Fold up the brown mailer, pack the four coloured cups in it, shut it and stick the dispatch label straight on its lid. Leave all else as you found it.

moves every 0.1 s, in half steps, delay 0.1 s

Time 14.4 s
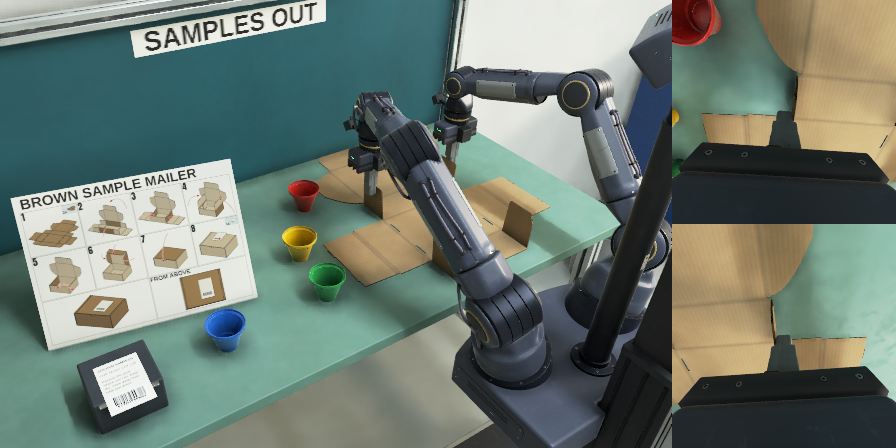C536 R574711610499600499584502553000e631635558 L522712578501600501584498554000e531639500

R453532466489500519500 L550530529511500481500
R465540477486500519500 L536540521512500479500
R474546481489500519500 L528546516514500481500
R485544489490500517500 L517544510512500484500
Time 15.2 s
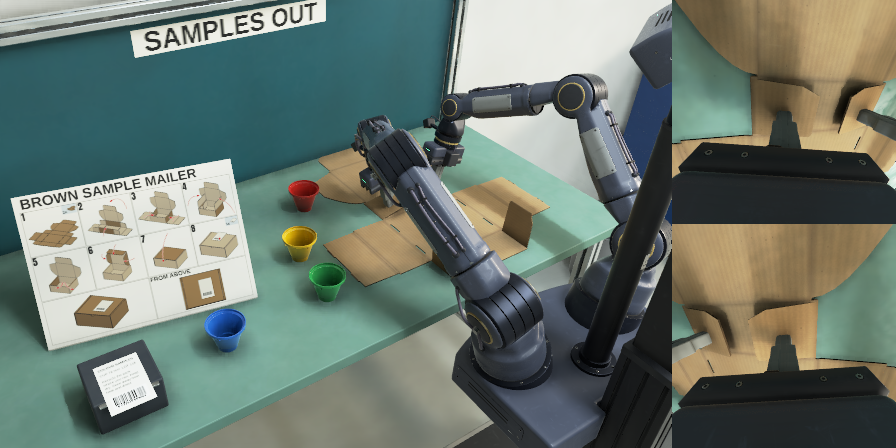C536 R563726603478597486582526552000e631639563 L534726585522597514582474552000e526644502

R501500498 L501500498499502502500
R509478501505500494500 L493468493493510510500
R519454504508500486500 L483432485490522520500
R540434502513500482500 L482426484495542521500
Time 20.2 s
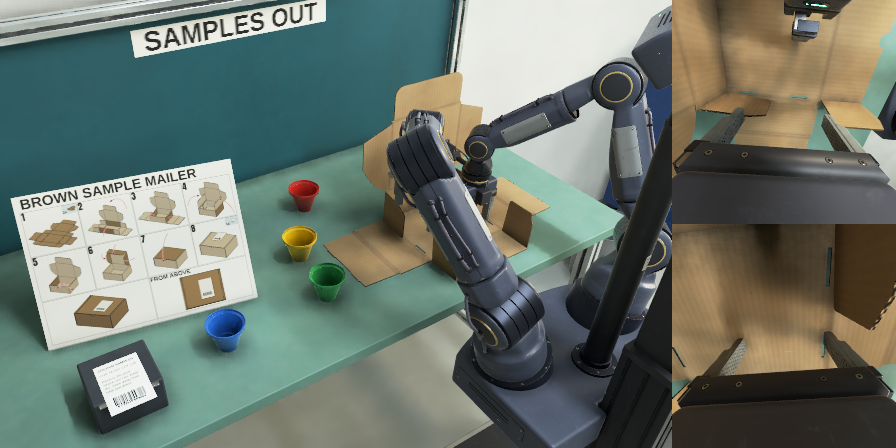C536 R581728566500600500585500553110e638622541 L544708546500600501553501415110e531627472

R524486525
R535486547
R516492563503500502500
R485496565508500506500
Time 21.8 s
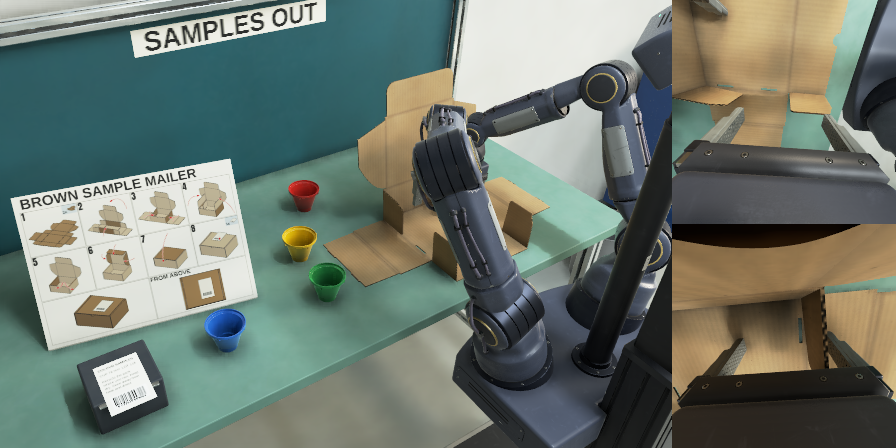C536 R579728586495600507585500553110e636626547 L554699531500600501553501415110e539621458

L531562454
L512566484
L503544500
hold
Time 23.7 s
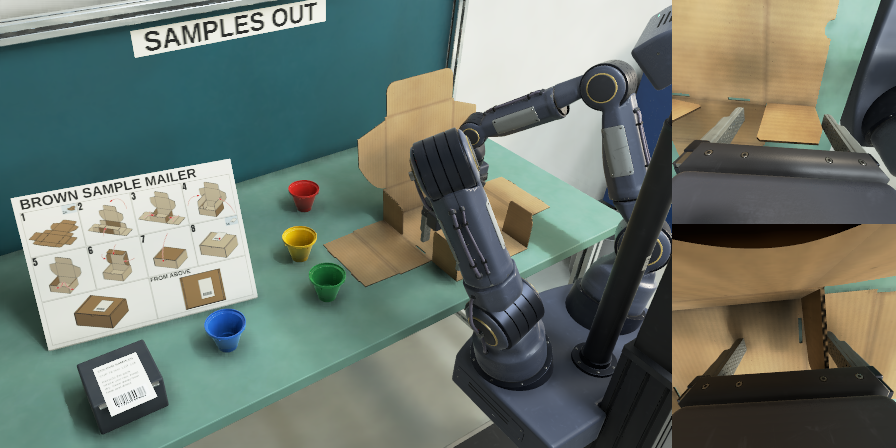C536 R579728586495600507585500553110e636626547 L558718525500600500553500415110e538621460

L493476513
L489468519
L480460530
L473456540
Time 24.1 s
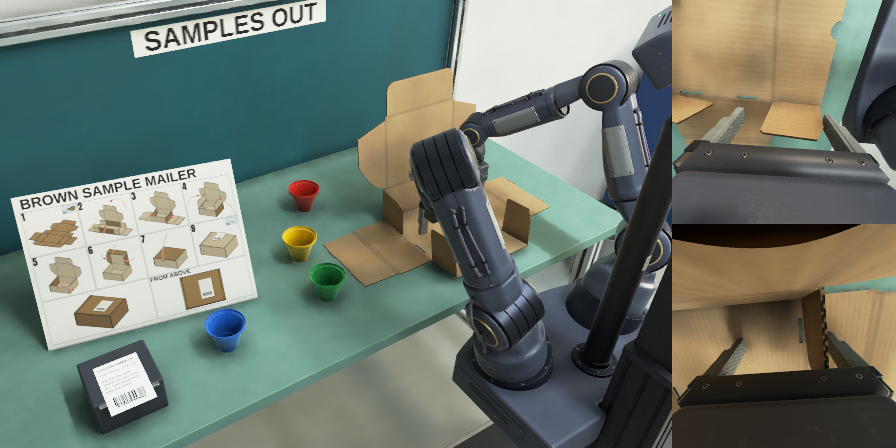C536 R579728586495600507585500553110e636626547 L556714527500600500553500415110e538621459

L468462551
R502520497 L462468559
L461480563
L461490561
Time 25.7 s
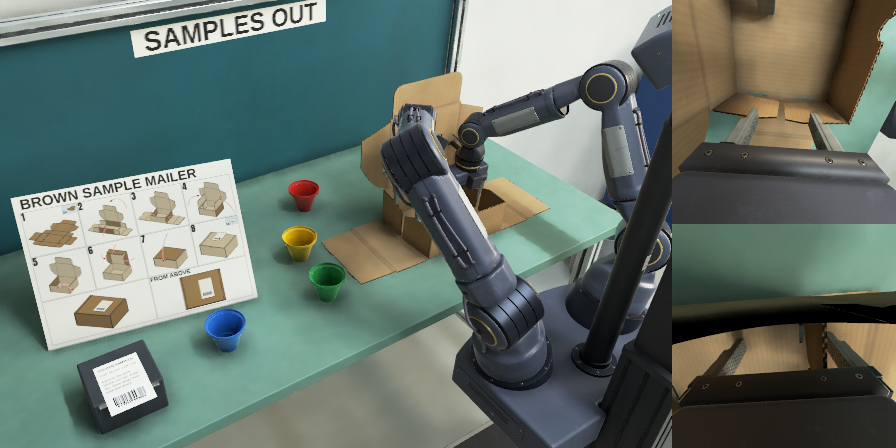C536 R578728586495600508585500552110e636626547 L541708552500600500553500415071e529629477

R504480495
R506438492
R504394491 L503516492
R510376493
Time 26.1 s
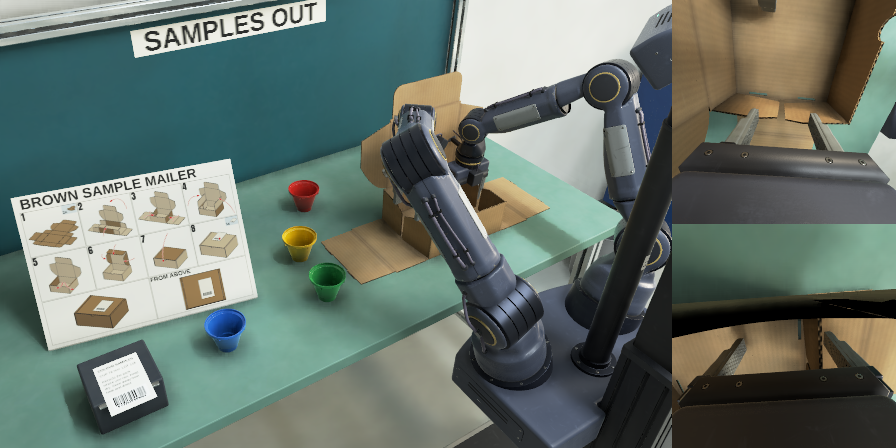C536 R579723586496600507585500553110e638624545 L541708552500600500553500415070e529629477

R534390500498500499500
R566416511495500496500
R597448523492500494500
R617476533490500493460
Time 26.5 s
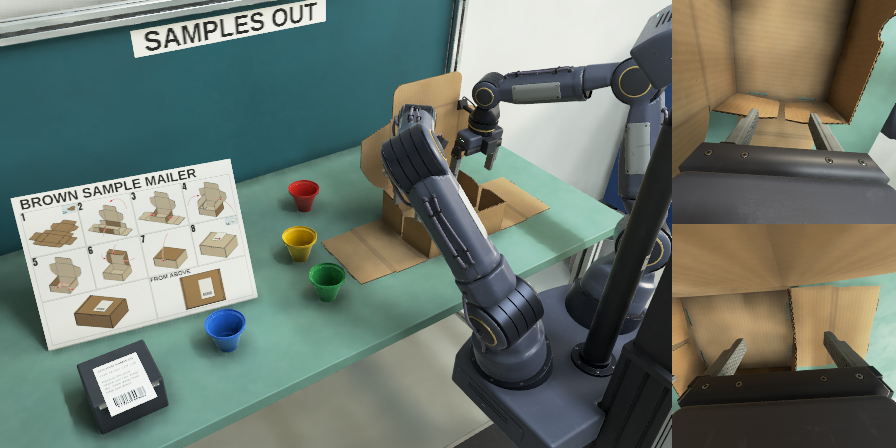C536 R586701586496600506585500553110e650620540 L541708552500600500553500415070e529629477

R620504543492500494460
R614518551495500496460
R611532558497500498460
R604540561498500499460e516504512
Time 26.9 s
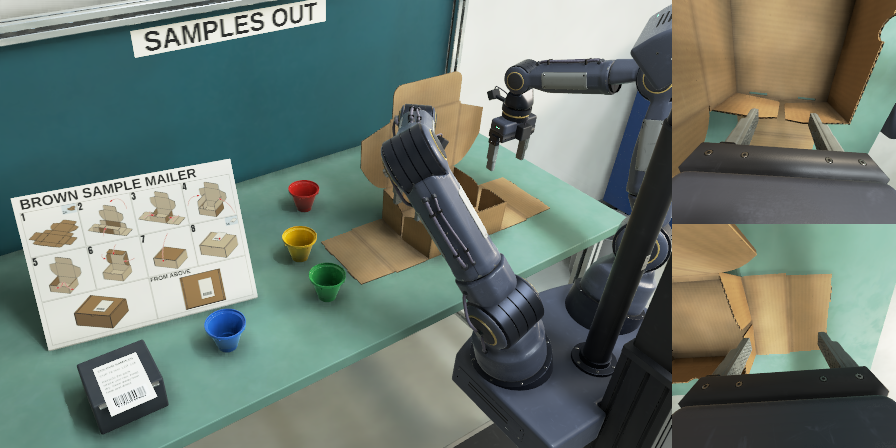C536 R609700595499600500585500553086e662619540 L541708552500600500553500415070e529629477

R593558555501500498460
R579574548501500498460
R562580537501500498460
R541572525500500500464
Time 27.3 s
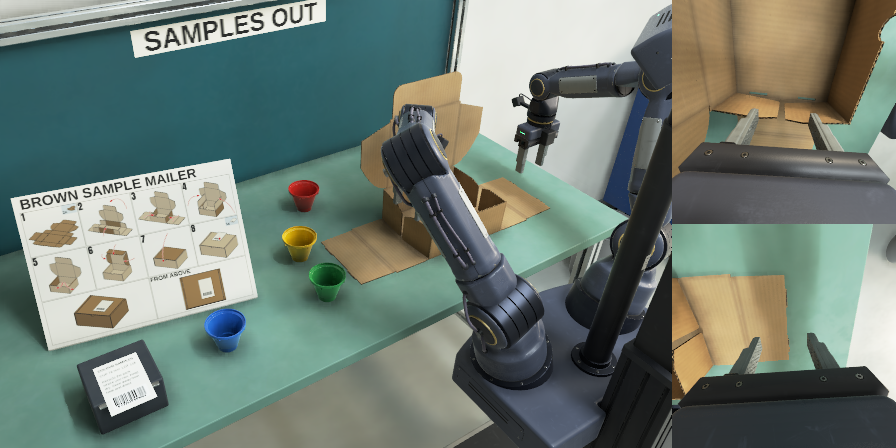C536 R629712606500600500584500554056e664620544 L541708552500600500553500415070e529629477

R519540511
R506514502
hold
hold
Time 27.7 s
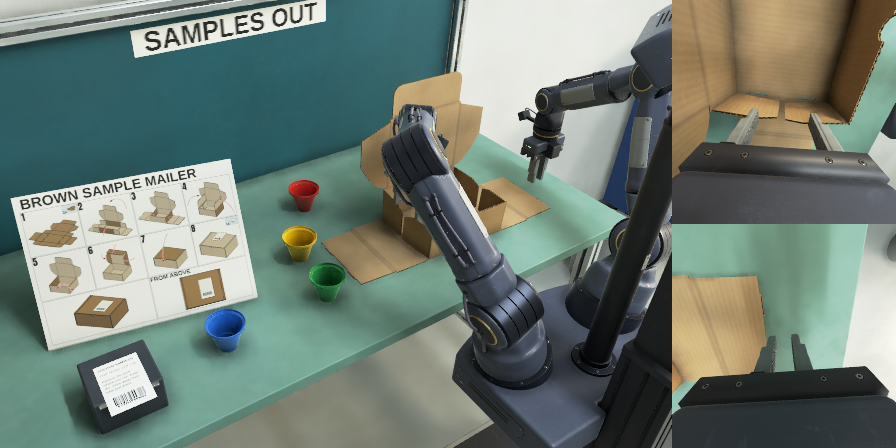C536 R635722610500600499584501554020e663623549 L541708552500600500553500415070e529629477

hold
hold
R500498497
hold
R500498497
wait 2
R496518495502492501500
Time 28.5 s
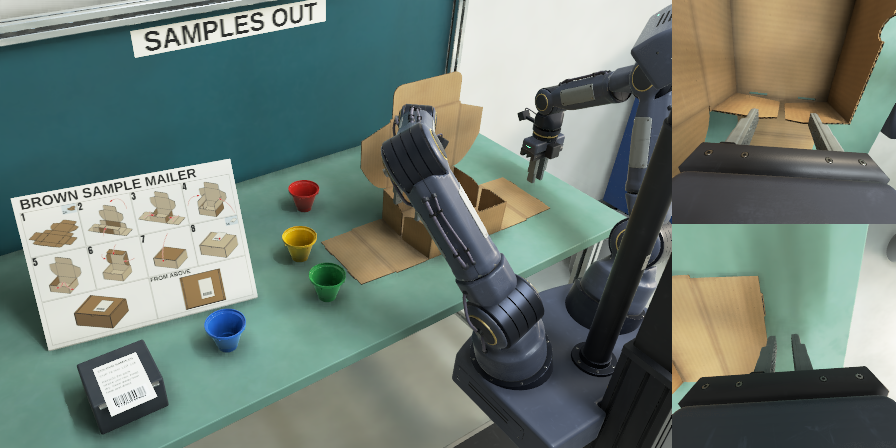C536 R634722610500600500584500554020e663622549 L541708552500600500553500415070e529629477

R495536494502484501500
R495540494500486500500
R494528495
R492516494
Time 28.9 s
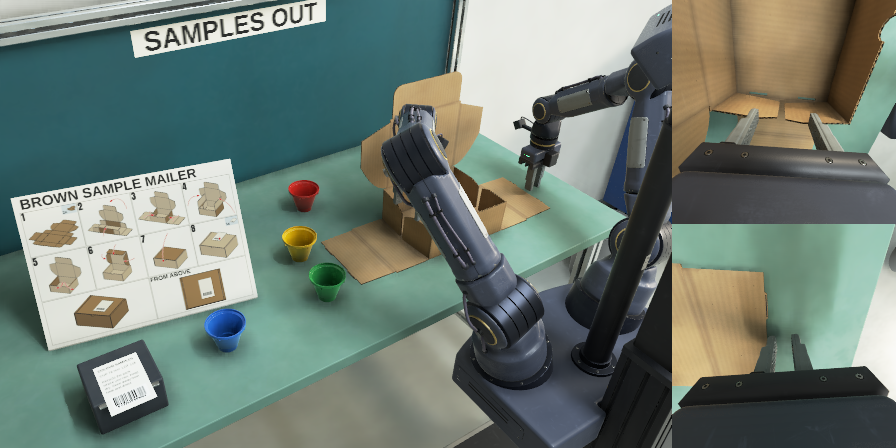C536 R633728609500600500580500560020e662624551 L541708552500600500553500415070e529629477

R490504493
R490496493503500502500
R492492494508500506500
R492480494513500512500
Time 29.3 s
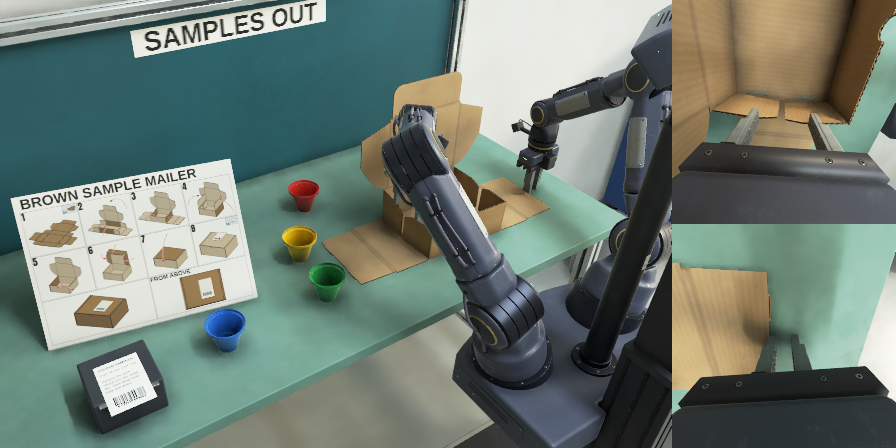C536 R632729608499600502580500560019e661624551 L541708552500600500553500415070e529629477

R493470493520500517500
R490462490521498522500
R485456489517498525500
R479448488507500527500
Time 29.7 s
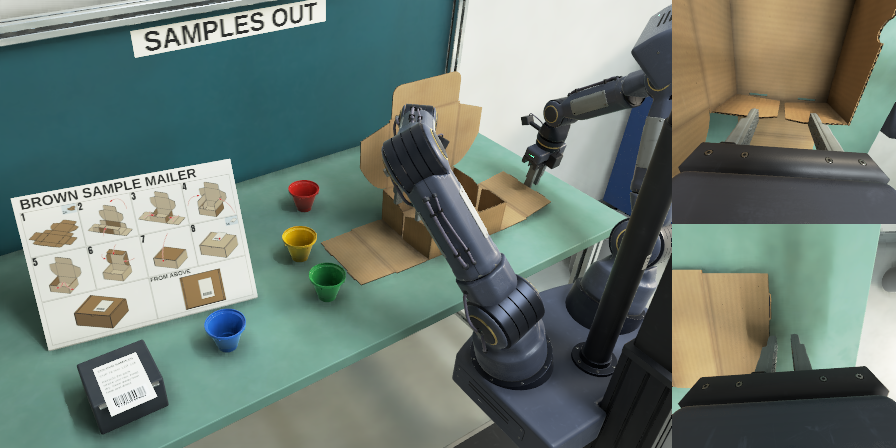C536 R632723608488598515580501560019e668620544 L541708552500600500553500415070e530629477

R471444482499500529500
R460442473492500529500
R451444469487500525511
R446456466485498524500
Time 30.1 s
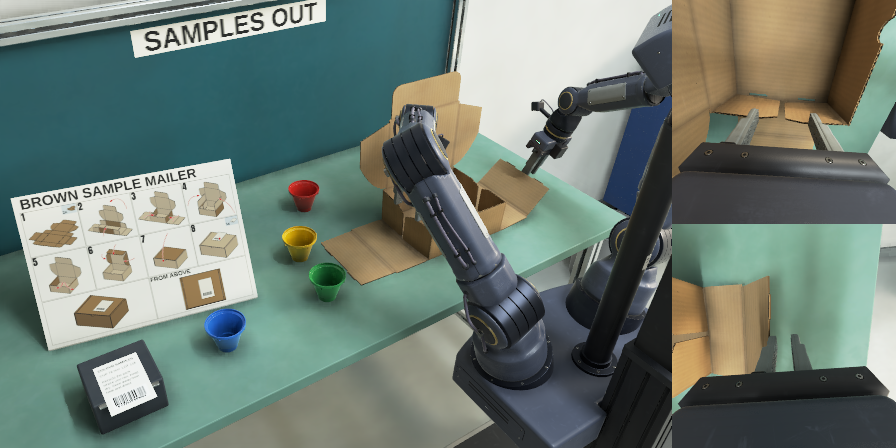C536 R626712605470594514579517559019e676619537 L541708552500600500553500415070e529629477

R447476467485498524521
R460514473479498515500
R475550480470496503523
R487576488464496499500
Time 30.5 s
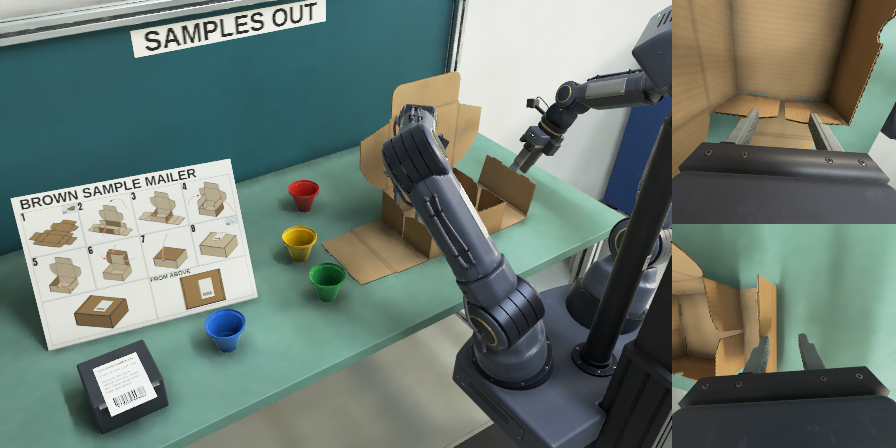C536 R617710599459591502576533556047e676619537 L541708552500600500553500415070e529629477

R491578491465498497516
R487534488467500501500
R474474478471500506500
R455444467477500515500
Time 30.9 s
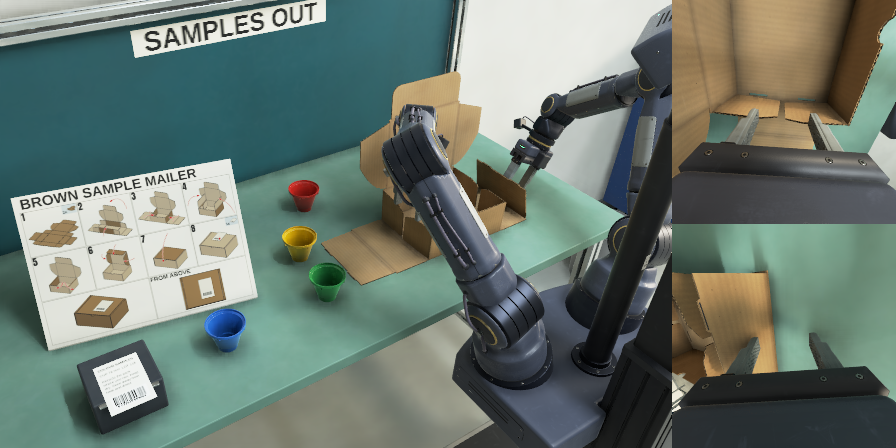C536 R614721597458588479575547547069e667624551 L541708552500600500553501415070e530629477

R438444460482500521500
R424454452485500524500
R416464449487500525500
R420478450490500517500
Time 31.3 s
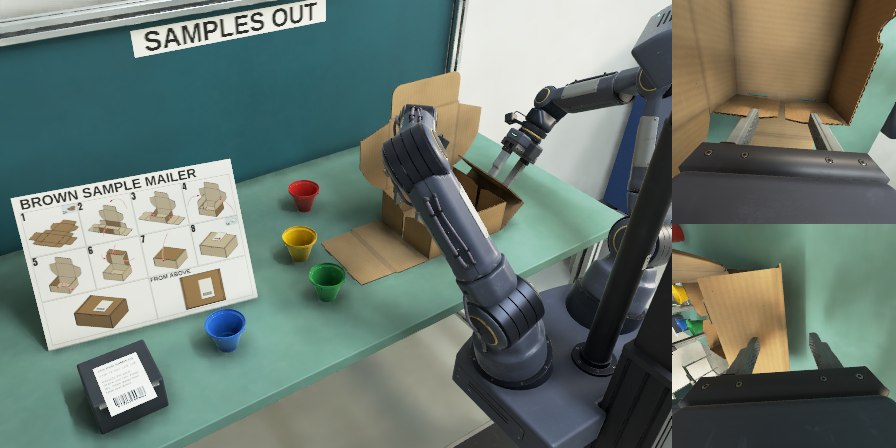C536 R601710589446578468567563540069e667624551 L541708552500600500553500415070e530629477

R429490455
R443500463504500495500
R460506473511500485500
R472510480515500476500
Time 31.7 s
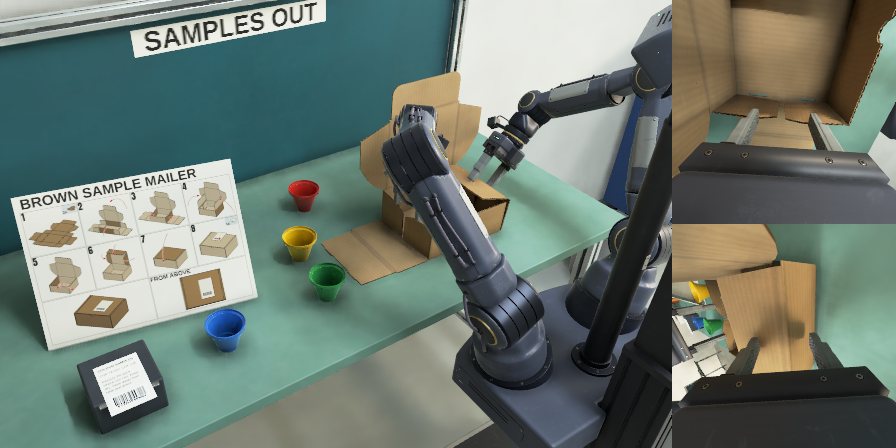C536 R587709581444576467565565539070e664623550 L541708552500600500553500415070e529629477

R479514485517500470500
R484516488519500467500
R489516492521500468500
R492514494522500466500e452492475
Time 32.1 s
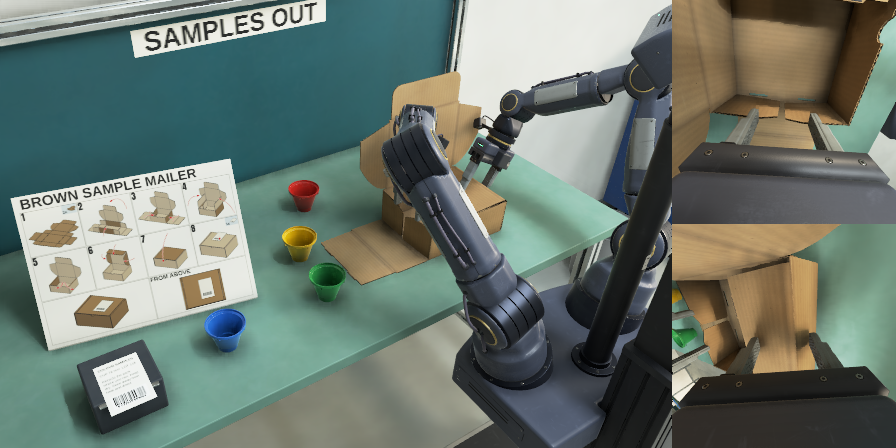C536 R584711578459588475575548545070e658622547 L541708552500600500553500415070e530629477

R495514496523500465488
R497514498521500464500
R498516496520500465477
R498514496520500470500
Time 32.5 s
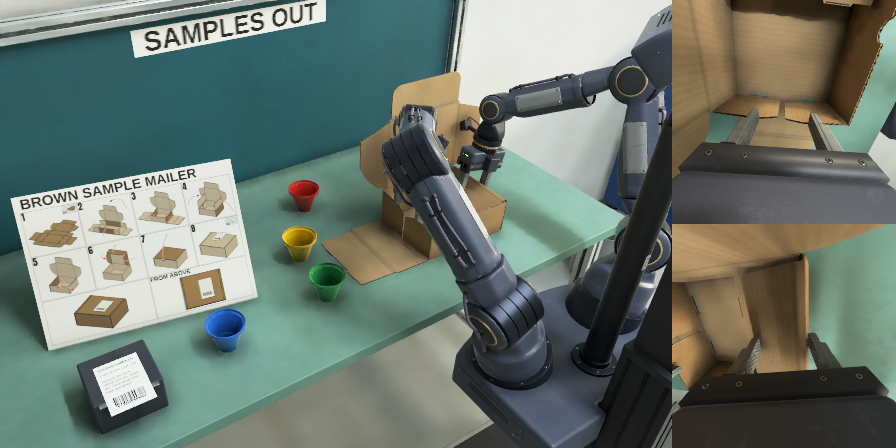C536 R582714578482598489584521550067e648620542 L541708552500600500553500415070e530629477

R496514495516500475490
R501518498511500481490
R506524502507500487500
R512532504504500491500
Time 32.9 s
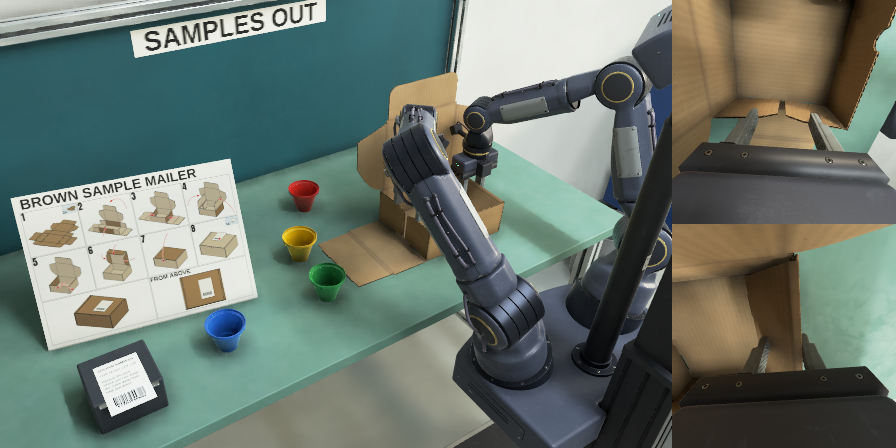C536 R583717579503600502586496551042e639621539 L541708552500600500553500415071e530629477

R515538506503500492497
R517536507504500495500
R517528507 L501516496
R510516503
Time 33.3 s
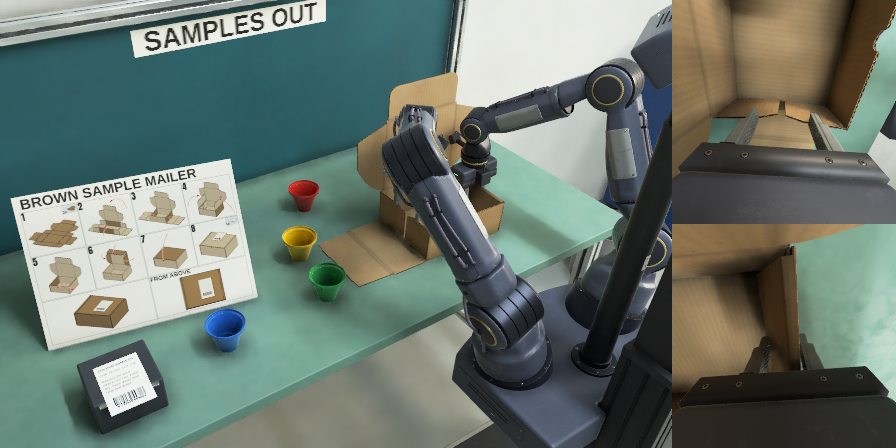C536 R585723580507600505585492551039e636622540 L541708552500600500553500415071e530629477

R501496498 L501498498500500500500
hold
L503500500
hold
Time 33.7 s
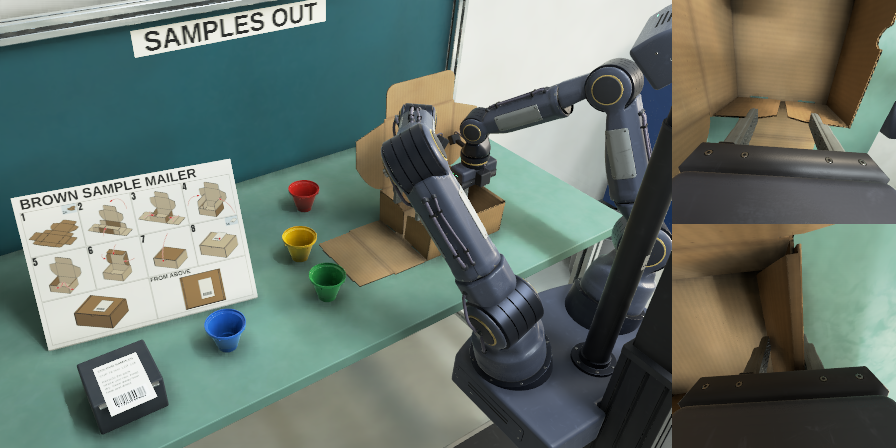C536 R585723580507600505586491551039e636623540 L541707552500600500553500415072e530629477

hold
R509508501
R514514505
R512512504
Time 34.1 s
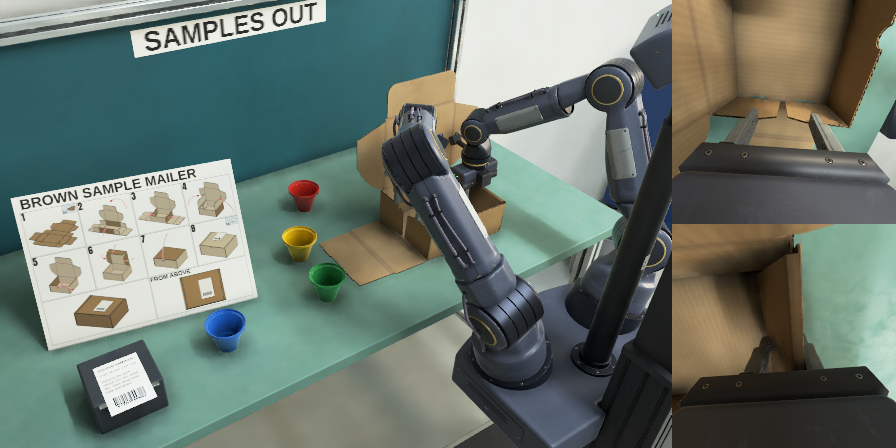C536 R586724580507600505585491551039e636622540 L541707552500600500553500415072e530629477

hold
hold
hold
R503502500499500502490 L502512497
R504502501499500502490 L503522492
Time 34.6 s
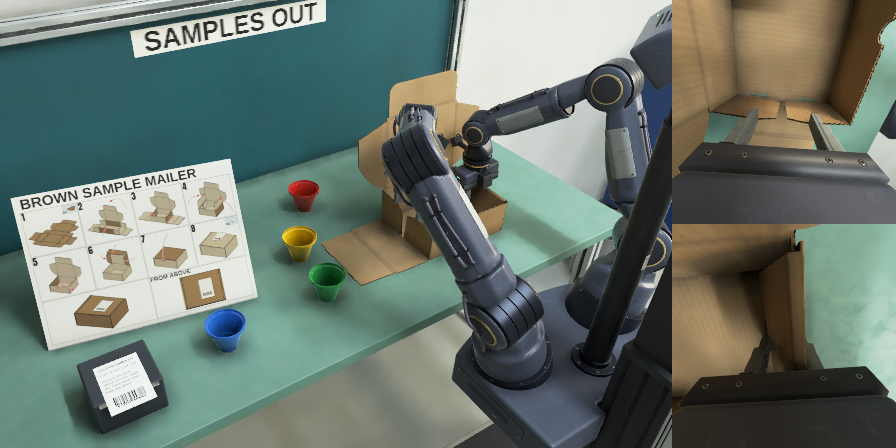C536 R587725580507600505585491551038e636623540 L541707552500600500553500415072e530629477

R508500503499500502462
R511500505499500502500 L503522492
R514502508499500502500
R513502507500500500500
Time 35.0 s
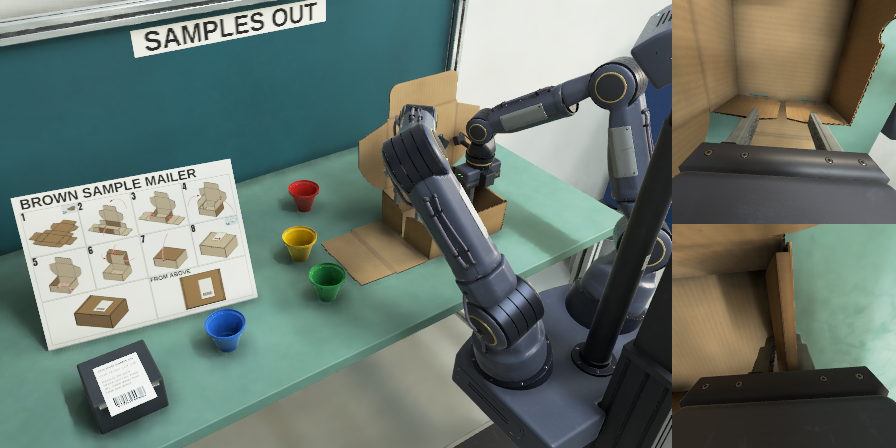C536 R587725581503600502586497552021e638622541 L541708552500600501553501415069e530628476

R509502504501500498500
R504502501501502498500 L502522494498500499500
R504502501500502500500
R503502500499500502500
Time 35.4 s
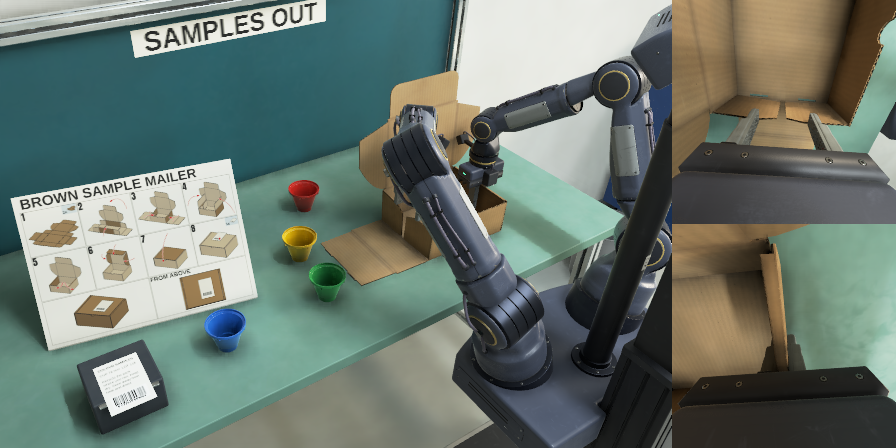C536 R588725581500600500586500552009e640622542 L541708552500600501553501415069e530629477

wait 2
R503510500499500502506
R503518500
R503526500
R503532500
R503536500499502502506
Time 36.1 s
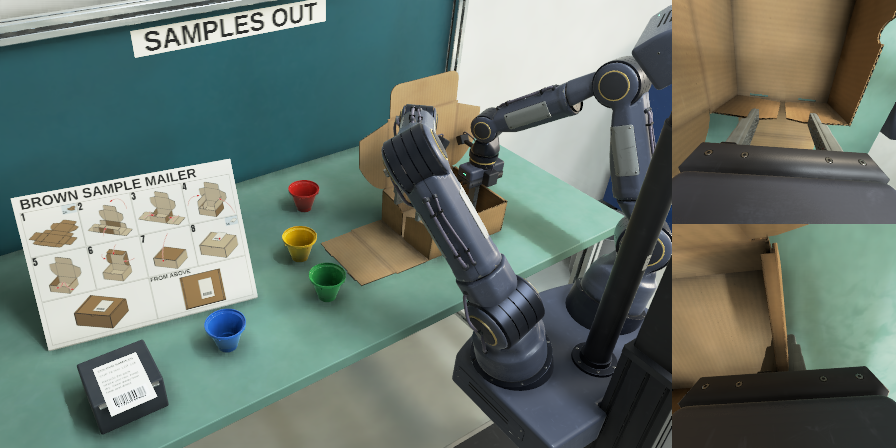C536 R588725581500600500586500552010e640622543 L541708552500600501553501415069e530629477

R503530500
R503526500
R503530500499500502515
R504532498497500500504 L504520495
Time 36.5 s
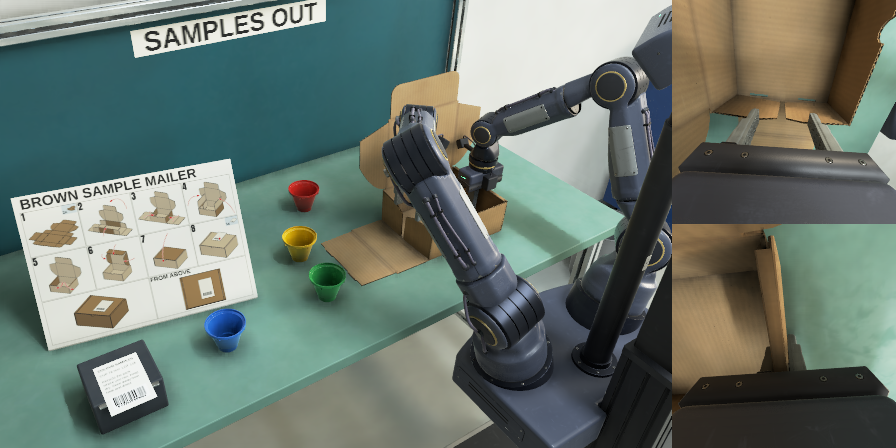C536 R588728582499600501586500551010e639623544 L541708551500600501553501415069e530629477

R504532498498500499496
hold
hold
hold
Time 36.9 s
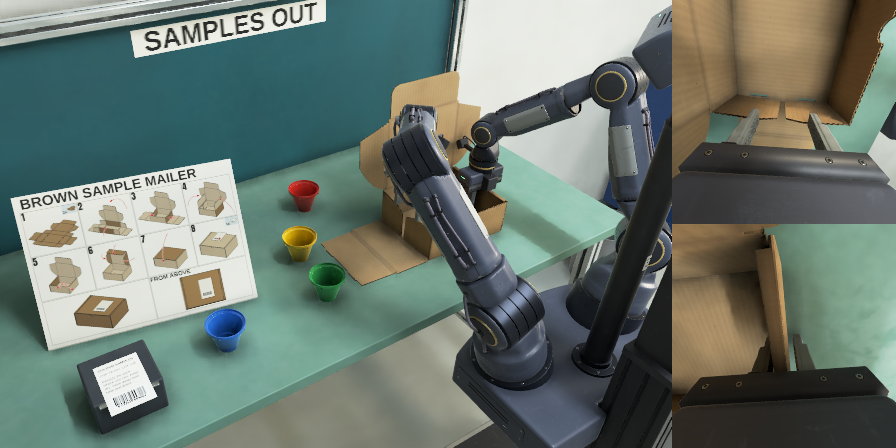C536 R588728581498600500586501552025e639623544 L541708551500600501553501415069e530629477

hold
hold
R506532499498500499496
R506532499498500499496
hold
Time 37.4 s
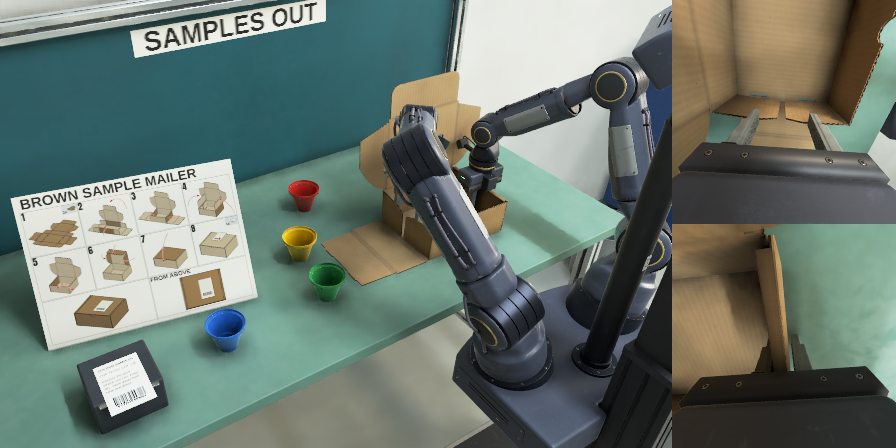C536 R588728581498600500586501552019e639623544 L541708551500600501553501415069e530629477

hold
R506516499498500499485 L504502495
R506504499 L505484496
R504500498 L510466503
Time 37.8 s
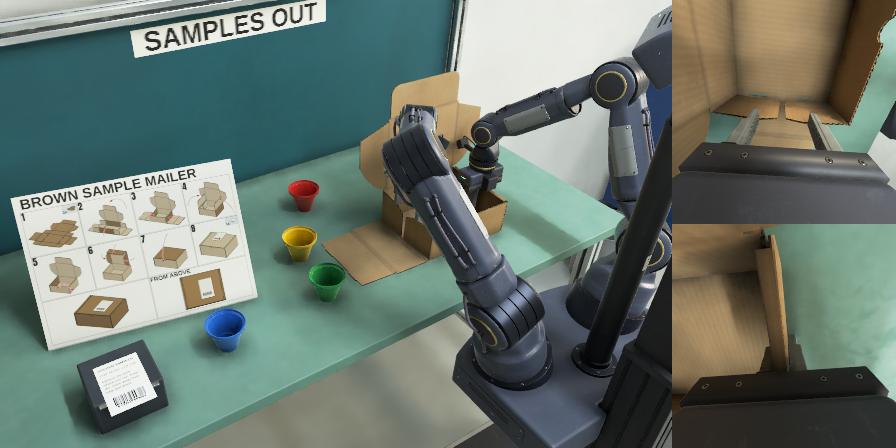C536 R588728582499600500586501552010e639623544 L541708551500600500553500415071e530629477

L515450506
L517454507
R506500499 L512464504500496500460
R525500513 L487486491500478500460
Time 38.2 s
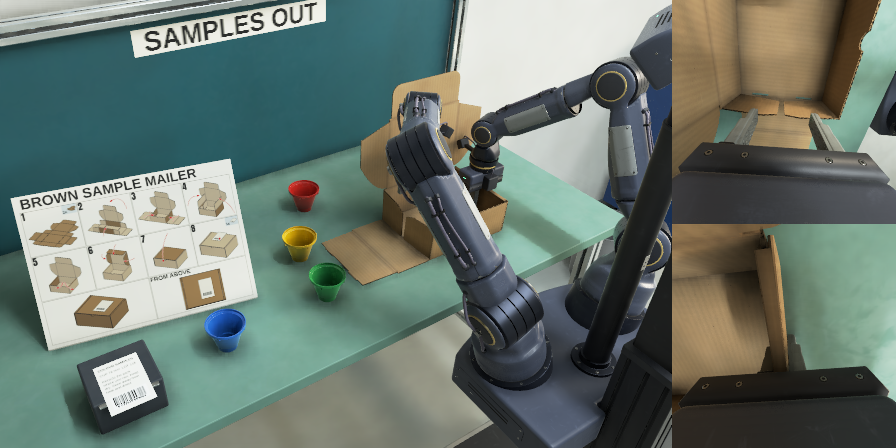C536 R589728582499600500586501552009e640623543 L544700552500600500553500415072e532627476

R544500525 L459500475500458500460
R538504520 L437510464500442500500
R515506506 L428512460500434500460
L422514458500430500472
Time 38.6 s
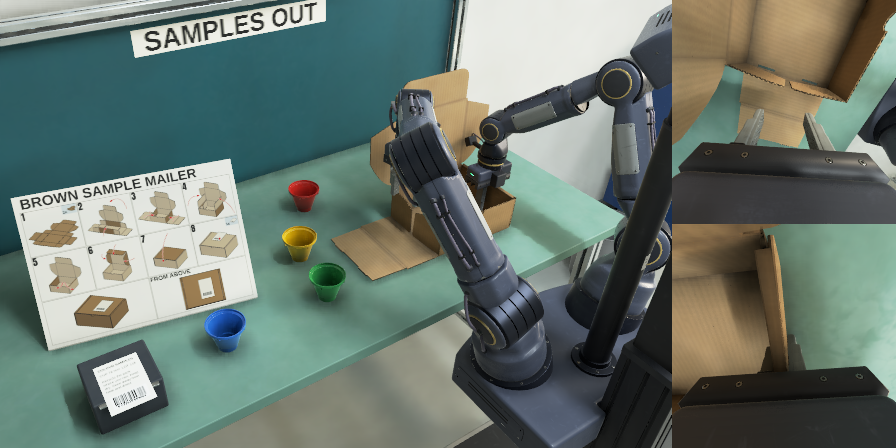C536 R595728585498600500586501552009e644622545 L537698549500600500573500432048e532626471

L426512459500432500500
L426516459499430502500
L431522459499430502500
L434534462500430500500
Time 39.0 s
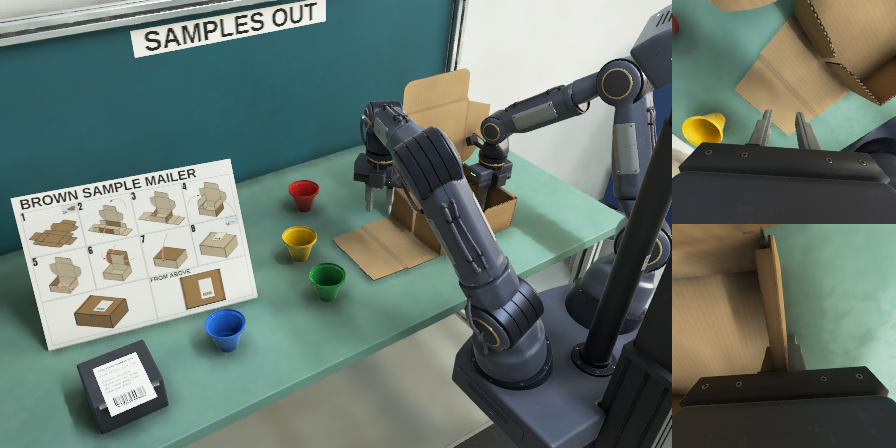C536 R595728585499600500586501552009e644622545 L523701541500600500595500470032e533624465

L440544464500430500500
L447552467500432500500
L449560468499432502500
L463564476499450502500
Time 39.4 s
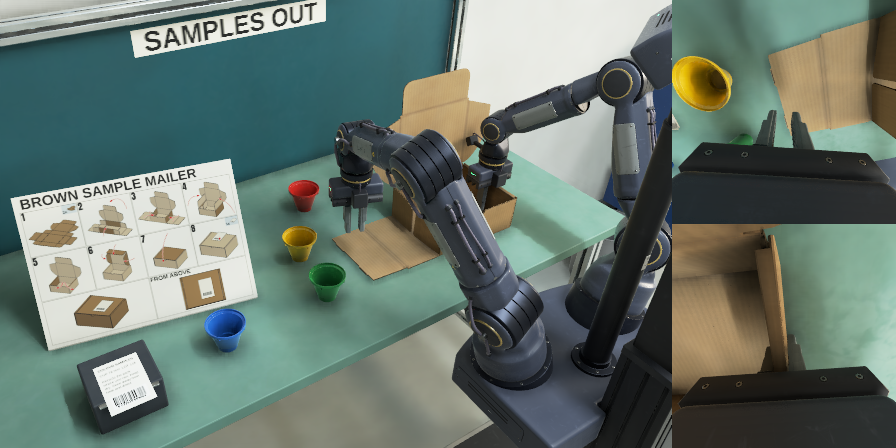C536 R595728585499600500586501551009e644622545 L507710533501600500596499527020e532625463

L477562484502468501500
L490540493502484501500
hold
hold
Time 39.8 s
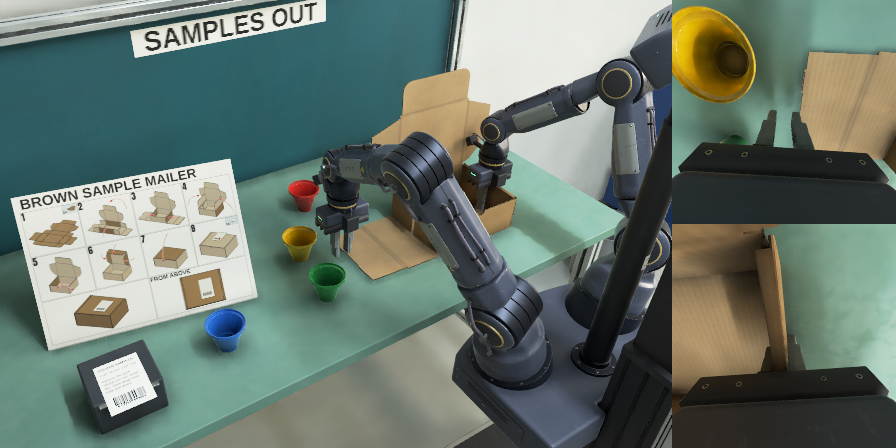C536 R595728585499600500586501551009e644622545 L501722529500600500586500551020e529627465

hold
hold
hold
L504498498
hold
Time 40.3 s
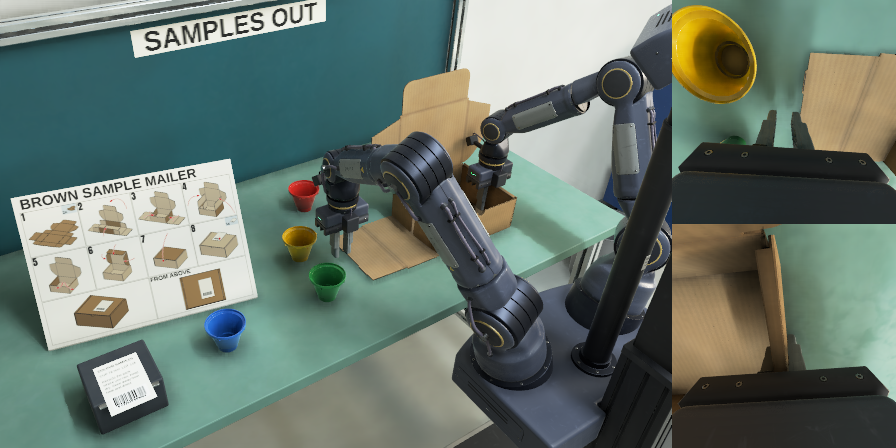C536 R595728585499600500586501551009e644622545 L501722529500600500586500551020e529627466

hold
hold
L501518498500512500500
L503536500500522500500e480514508
L504540501500516500500
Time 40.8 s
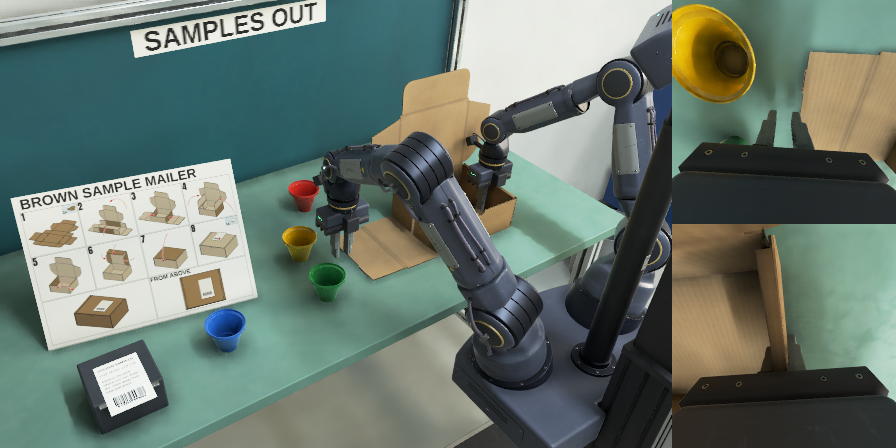C536 R595728585499600500586501551009e644622545 L502723529500600500587500549020e529627466

L506528502500506500500
L510514503
L514502505
L514498505504500501500
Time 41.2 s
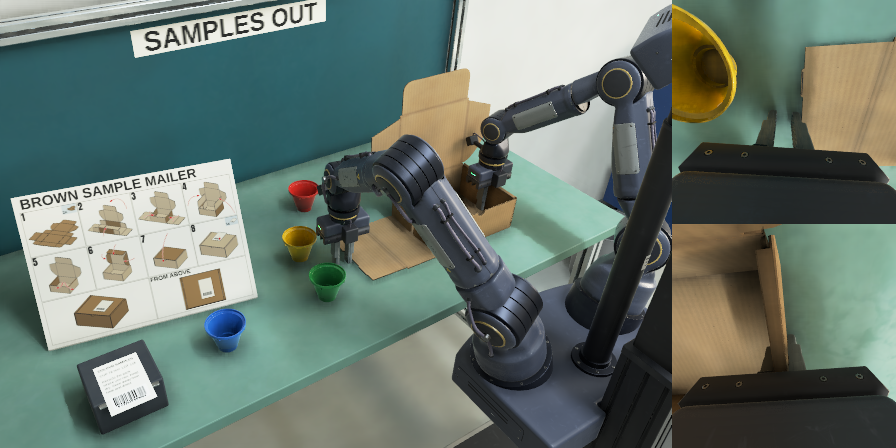C536 R595728585499600500586501551009e644622545 L502729529500600500591500542020e526629467

L511492505508500503500
L508482503517500507500
L508472503523500509500
L509462504529500508500
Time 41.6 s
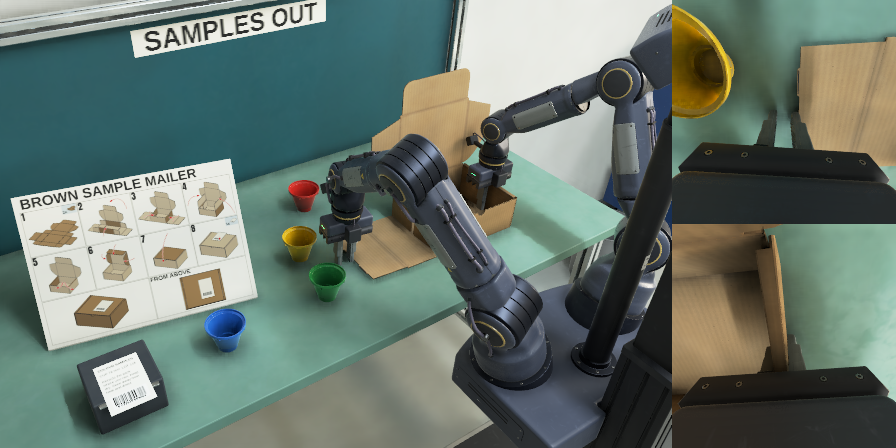C536 R595728586499600500586501552009e644622545 L503728530497600505591500542019e528627465

L514454508531500505500
L521448512530500497500
L528444516525500486500
L538442523520500480500
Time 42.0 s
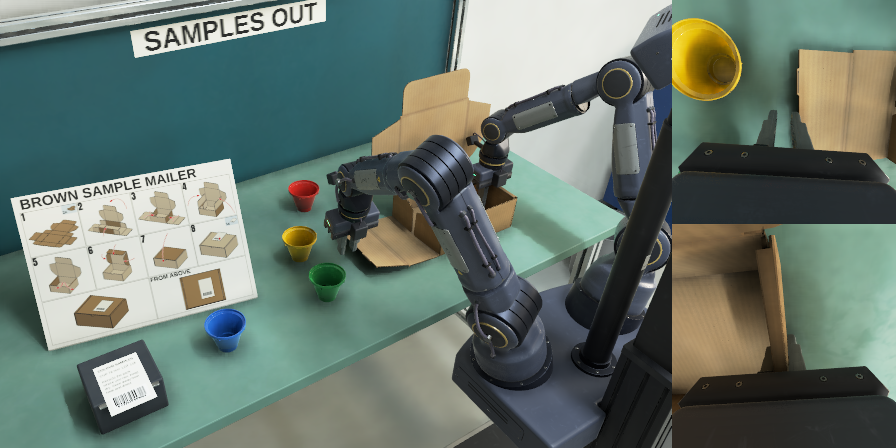C536 R595728586499600500586501552009e644622545 L505721531493597523591497542019e536623455

L549444528518500476511
L555458533515500476500
L554478532512500477521
L541514522502502474500
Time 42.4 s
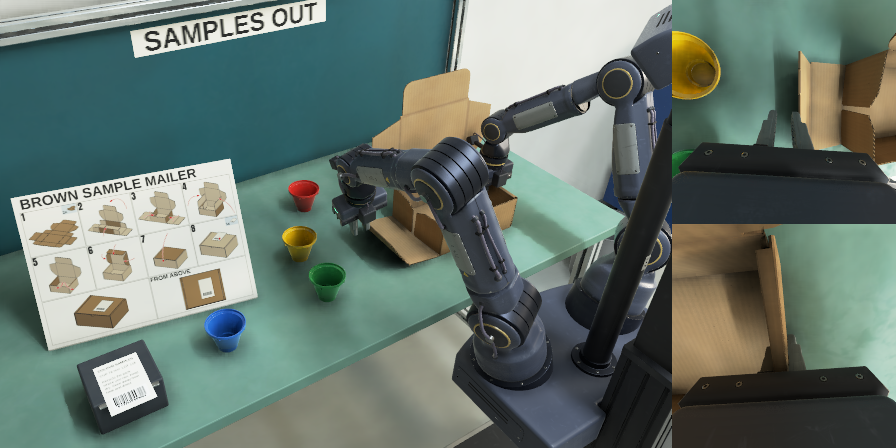C536 R595728586499600501586500551009e644622545 L513709536508593537588476541020e539621450

L529548514490504470526
L517576507482504470500
L513578502481502471516
L519532504485500469500
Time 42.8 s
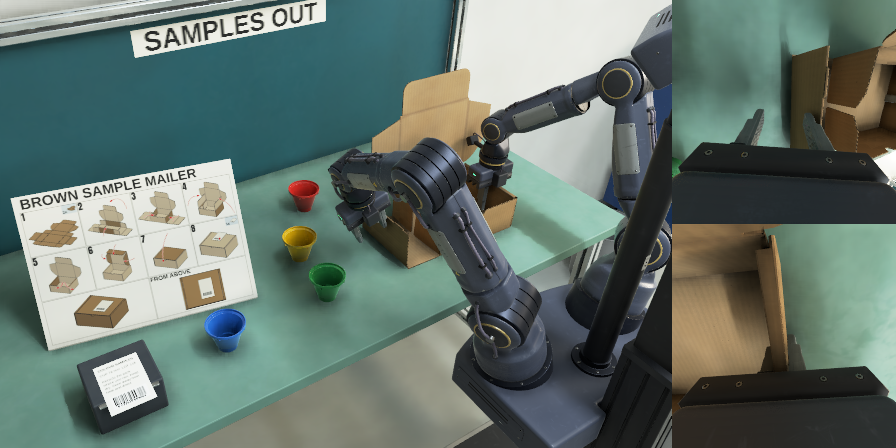C536 R595728586499600501586500551009e644622545 L519717540526591532583462541055e531625457

L531476512492500470500
L548446525503500472500
L565444537510500475500
L578452546515500476500
